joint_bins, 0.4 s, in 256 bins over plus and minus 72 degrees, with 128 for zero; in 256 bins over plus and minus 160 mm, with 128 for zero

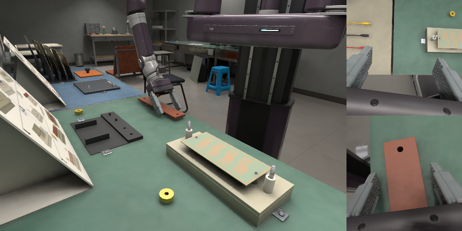R joints 75 51 66 78 40 30 -14, 152 -252 21, 16 65 -74, 97 -24 0, 78. L joints 63 -6 35 117 54 46 50, 301 377 352, 53 -23 -82, -40 -92 -1, 94. Torso joints 888. Base. Camera 749 232 324, -73 -56 -39, -62 79 2

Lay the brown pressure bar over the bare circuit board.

128 128 129 128 128 128 127 115 128 128 128 128 128 128 128 255 128 128 128 128
